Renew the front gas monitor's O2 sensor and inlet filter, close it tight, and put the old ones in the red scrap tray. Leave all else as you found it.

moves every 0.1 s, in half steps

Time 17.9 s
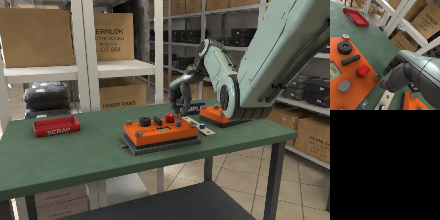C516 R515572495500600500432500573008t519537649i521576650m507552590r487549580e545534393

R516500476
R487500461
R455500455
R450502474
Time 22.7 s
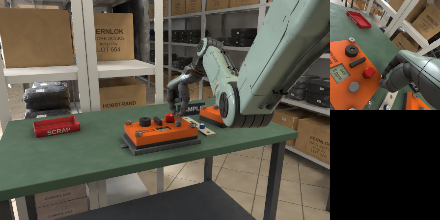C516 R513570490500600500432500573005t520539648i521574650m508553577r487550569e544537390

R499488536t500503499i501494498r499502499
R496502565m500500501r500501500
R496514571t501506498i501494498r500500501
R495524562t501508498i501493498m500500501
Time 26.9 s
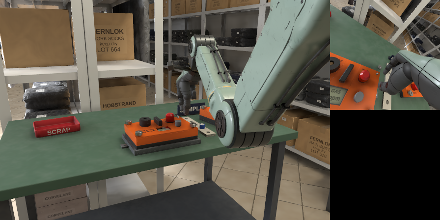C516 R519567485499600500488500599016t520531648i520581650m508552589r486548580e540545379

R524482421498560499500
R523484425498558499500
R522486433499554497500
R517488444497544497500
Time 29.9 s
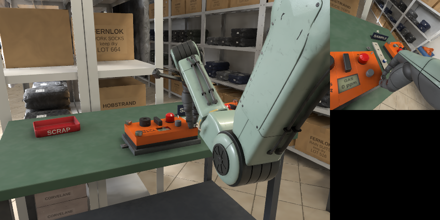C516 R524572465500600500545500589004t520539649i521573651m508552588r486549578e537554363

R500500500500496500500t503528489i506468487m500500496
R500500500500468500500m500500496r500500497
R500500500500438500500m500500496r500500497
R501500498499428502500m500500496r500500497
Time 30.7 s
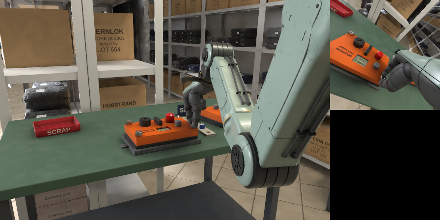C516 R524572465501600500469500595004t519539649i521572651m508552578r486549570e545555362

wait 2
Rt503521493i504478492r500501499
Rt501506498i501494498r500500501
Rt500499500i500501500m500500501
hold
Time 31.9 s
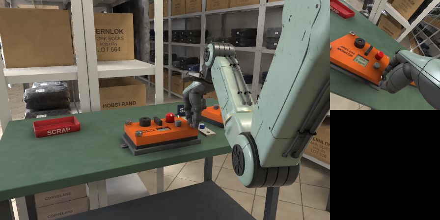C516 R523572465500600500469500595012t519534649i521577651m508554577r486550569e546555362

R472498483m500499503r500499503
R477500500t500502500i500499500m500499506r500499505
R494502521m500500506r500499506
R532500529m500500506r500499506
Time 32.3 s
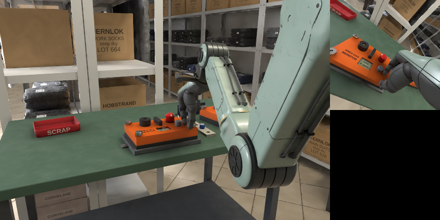C516 R519572465500600500469500595009t519536649i521577651m508552583r486549575e544555362

R560498521m500500506
R552498499i500500499m500500503
R518500481t496506498m500500502
R468502472t499502499r500500501
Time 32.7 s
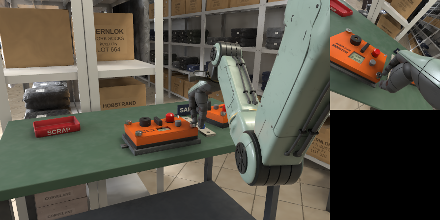C516 R528572465500600500469500595009t519536649i521576650m508552588r486548579e547555362

R438500478t500501500
R451500498i500498500m500500501
R486500520
R533500530
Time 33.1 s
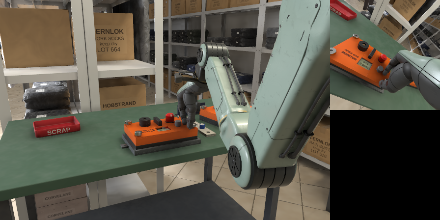C516 R519572465500600500469500595008t519537649i521576650m508552589r486548579e544555362

R562498524
R551498501500500500500t496502499
R518500481t496506499
R470502471t499502500
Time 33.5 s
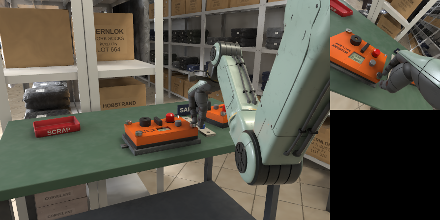C516 R528572465500600500469500595008t519536649i521576650m508552589r486548579e547555362

R438500476
R449500499t500499500
R485500522
R533500530
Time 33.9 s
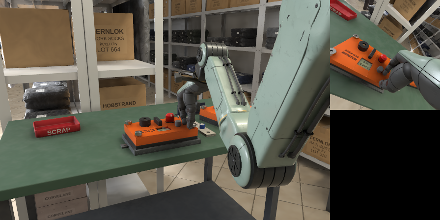C516 R519572465500600500469500595008t519537649i521576650m508552590r486548579e544555363

R562500524
R553500501t496502499
R518498481t495507499
R468500471t499502500
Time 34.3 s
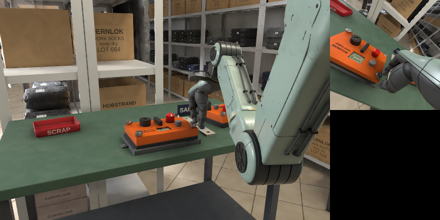C516 R528572465500600500469500595009t519536649i521576650m508552590r486548579e547555363

R438500476
R451500498t501500500
R486500520
R533500530
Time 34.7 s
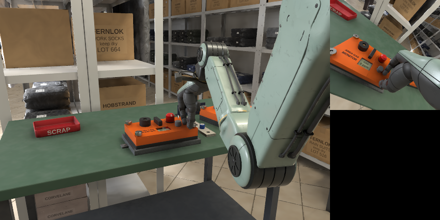C516 R519572464500600500469500595008t519537649i521576650m508552590r486548579e544555363

R562500524
R553500501
R517498483t494506498
R468500472t498502499
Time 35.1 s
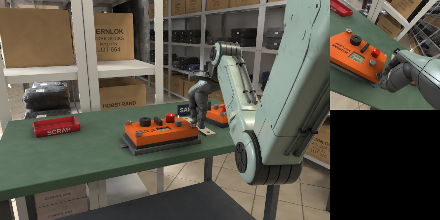C516 R528572465500600500469500595008t519537649i521576650m508552590r486548579e547555363

R438500476t500500499
R451500498t501499500
R486500520
R535500531
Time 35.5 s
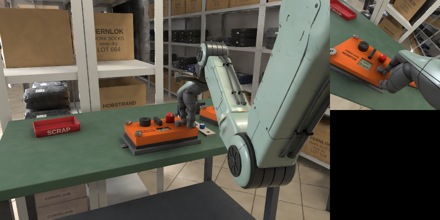C516 R519572464500600500469500595008t519537648i521576650m508552590r486548579e544555363

R563500525
R551500501
R516500481t495506499
R470500473t499502500
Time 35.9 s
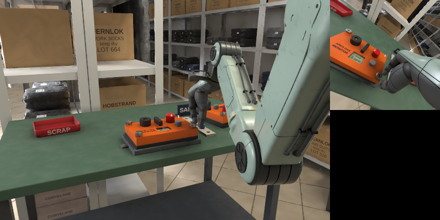C516 R528572465500600500469500595009t519536648i521576650m508552590r486548579e547555362

R438500478
R451500498
R486500520
R533500530
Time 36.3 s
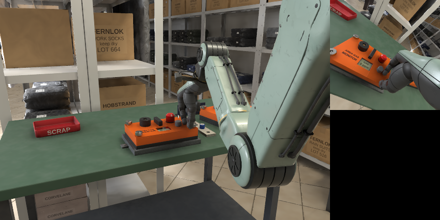C516 R519572465500600500469500595008t519537649i521576650m508552590r486548579e544555363

R563500525
R553500501
R518500481t495506499
R468500471t499502500
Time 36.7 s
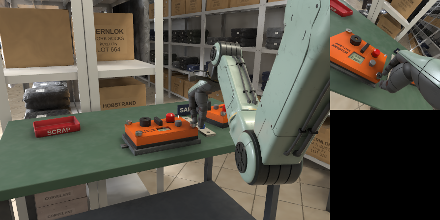C516 R528572465500600500469500595009t519536649i521576650m508552590r486548579e547555362

R438498478
R451500500t501500500
R486502520
R533500530
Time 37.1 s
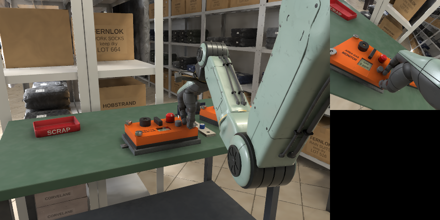C516 R519572465500600500469500595008t519537649i521576650m508552590r486548579e544555363

R562498524
R553498501t495502499
R520500482t493507498
R470502471t498502499
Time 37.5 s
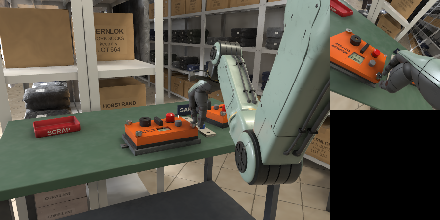C516 R528572465500600500469500595009t519536649i521576650m508552590r486548579e547555363

R438500476
R449498499t501500500
R486500520
R533500530
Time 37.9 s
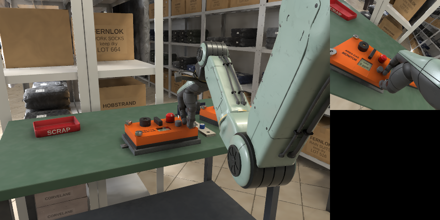C516 R519572465500600500469500595008t519537648i521576650m508552590r486548579e544555363

R562500524
R553500501t495502500
R518498481t494506499
R468500472t499502500
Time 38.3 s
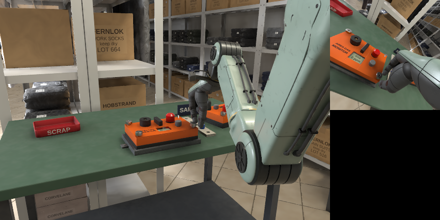C516 R528572465500600500469500595009t519536649i521576650m508552590r486548579e547555363

R438500478
R451500498t501500500
R486500520
R533500530
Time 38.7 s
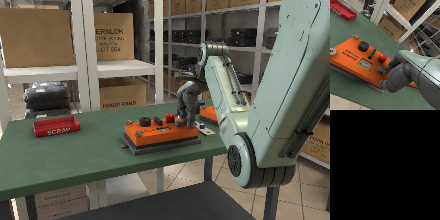C516 R519572465500600500469500595008t519537649i521576650m508552590r486548579e544555363

R563500525
R553500501
R518498481t494506499
R468500472
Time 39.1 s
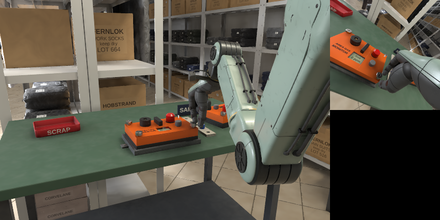C516 R528572465500600500469500595009t519536649i521576650m508552590r486548579e547555363

R438500478t500501500
R451500498t501500500
R486502520
R533500530
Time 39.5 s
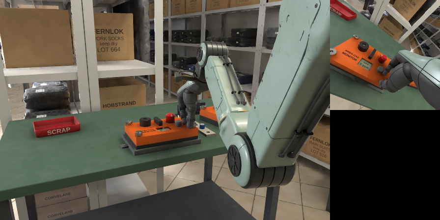C516 R519572465500600500469500595008t519537649i521576650m508552590r486548579e544555363

R563498526
R547498516t495502499
R518500509t493507498
Rt498503499
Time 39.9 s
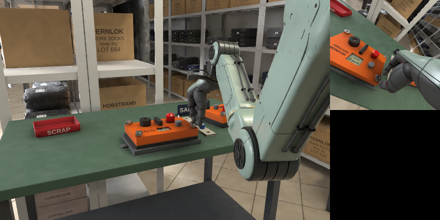C516 R528572468500600500469500595009t519536649i521576650m508552590r486548579e547554365

Rt500501500
Rt501500500
hold
R505500491
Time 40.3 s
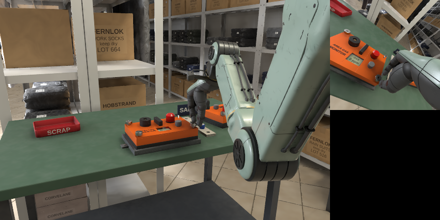C516 R528572468500600500469500595008t519537648i521576650m508552590r486548579e547554365

R508500479
R483500472
R447500471
R442500488
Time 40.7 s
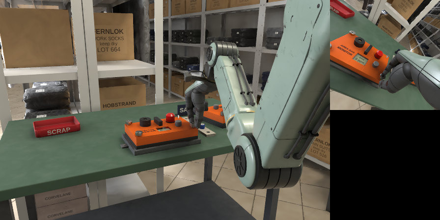C516 R523571463500600500469500595009t519537648i520579651m508552590r486548579e545556361

R463502512
R509500527
R555498530
R562498511
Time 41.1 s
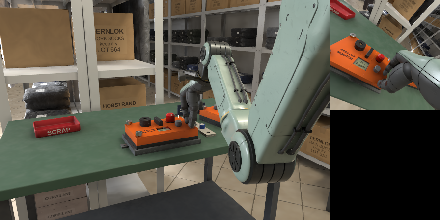C516 R523572467500600499469501595013t526532650i521576650m508552590r486548579e545554364

R540498490t492505499
R492502476t497504499
R446502473t500501500
R440498488
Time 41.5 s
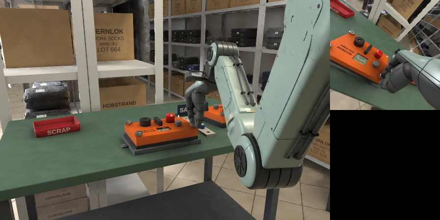C516 R523572463500600500469500595009t518537648i520578651m508552590r486548579e546556361

R464500510
R511500528
R555500530
R560500512
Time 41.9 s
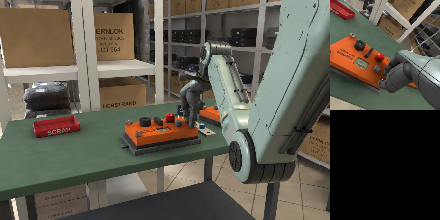C516 R524572467500600499469501595014t526531650i521576650m508552590r486548579e545554364

R538498491t493506499
R492500476
R447500471
R440500488t501500500
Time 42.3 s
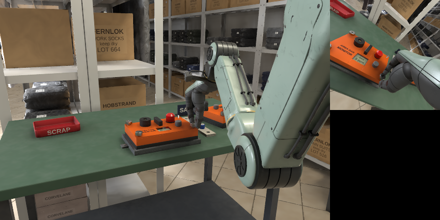C516 R523571463500600500469500595009t519537649i520578651m508552590r486548579e545556361

R465500512
R511500528
R555500530
R556500511t499499500i500501500
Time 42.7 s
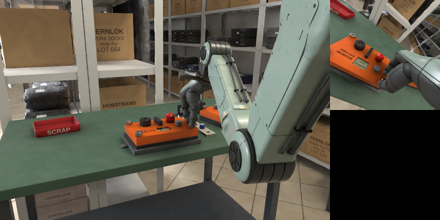C516 R524572467500600499469501595015t524530650i521576650m508552590r486548579e546554364

R522500487t495505499
R491502479t498502499
R478500491t500500499
R482498502
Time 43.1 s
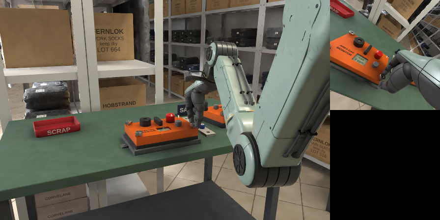C516 R525572464500600500469500595010t519535648i521577650m508552590r486548579e546555362

hold
hold
Rt500501501i500497500
Rt500504501i501494500
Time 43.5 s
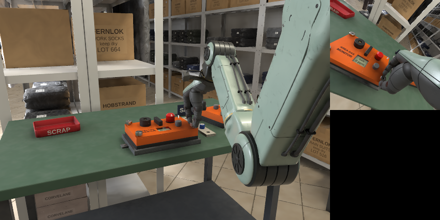C516 R524571465500600500469500595010t519535648i521577650m508552590r486548579e546555363

R498500499
Rt500503500i501494500
Rt500505499i500496499
Rt501510497i501492497m500500497r500501497
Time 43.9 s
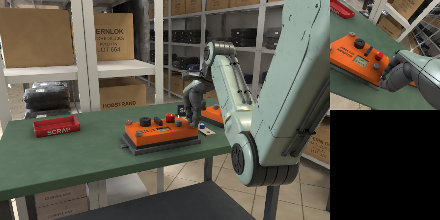C516 R524571465500600500469500595007t519536649i521572651m508552590r486548579e546555363

Rt502515495i502488495m500499496r500500496
hold
Rt502514496i502487496m500500496r500500497
Rm500500496r500500497
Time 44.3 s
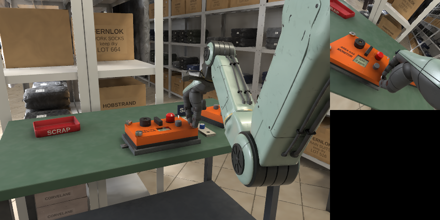C516 R524572465500600500469500595005t519538648i521572650m508552585r486548575e546555363

Rm500500496r500501497
Rm500500496r500501497
Rm500500496r500501497
hold
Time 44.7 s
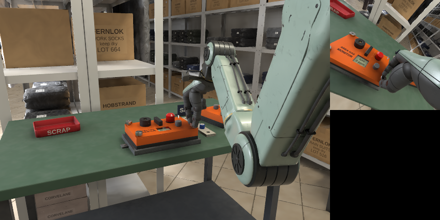C516 R524572465500600500469500595005t519538648i521572650m509552580r486550571e546555363

R500496500m500501497r500501497
R500490500
R500484500
R507482503m500501498r500501499
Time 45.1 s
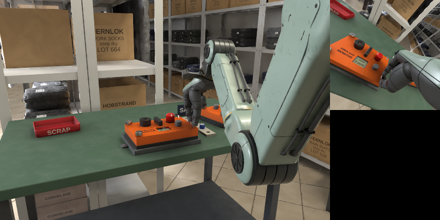C516 R524570465500600500469500595005t519538648i521572650m509553577r486551568e545555363

R538492519
R565506532
R575518538
R575526538
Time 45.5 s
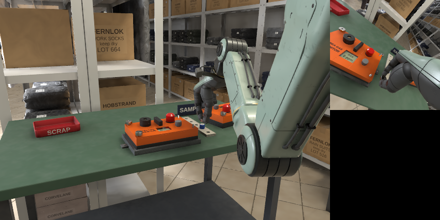C516 R535570471500600499469500595006t519538648i521572650m509554575r486551568e550553368

R572530534
R571532534
R572532534
R570530536
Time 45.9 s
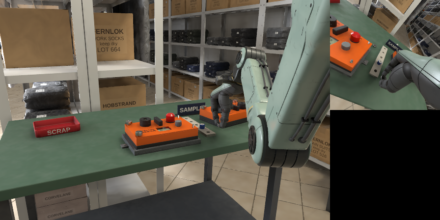C516 R552577479500600499469501595006t519538648i521572650m509554575r486551568e556550372

R559532529
R545530522
R524522511
R507514503
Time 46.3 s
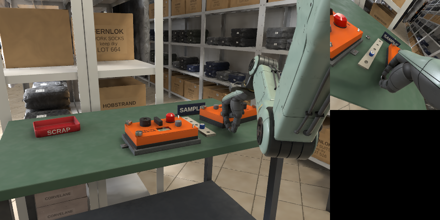C516 R562584484500600499469501595006t519538648i521572650m509554575r486551568e561548375

R500512500
R498510499t502510498i501491498
Rt500503499i500497499
Rt500499500i500500499
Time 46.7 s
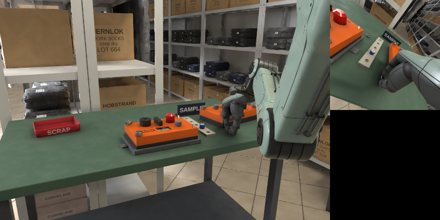C516 R562586484500600500469500595006t519538649i521573651m509554575r486551568e560548375

Ri500500499
Rt500499500i500501500
Ri500501500
Rt500497500i500503500
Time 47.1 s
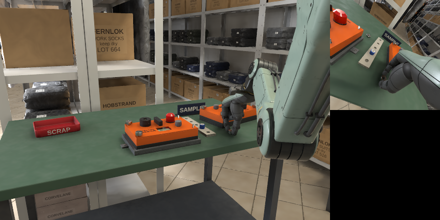C516 R562586484500600500469500595009t519536649i521574650m509554575r486551568e560548375

Rt500494500i499507500m500500502r500498504
Rt501495500m500499508r500499506
Rt501498500m500499506r500499506
Rm500499505r500499507
